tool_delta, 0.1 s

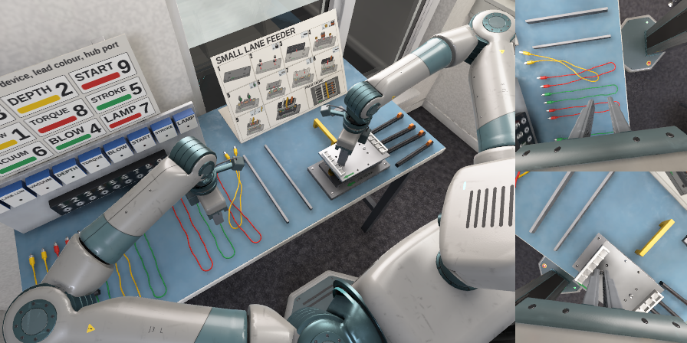R 236 808 536, 0 100 0, 49 0 87, 9. L -143 736 325, 0 100 0, 50 0 -87, 32. Base. Camera 1775, -4 85 52, 100 4 0

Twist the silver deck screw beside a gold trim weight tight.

R500497500500500548492 L500500500 B500500500
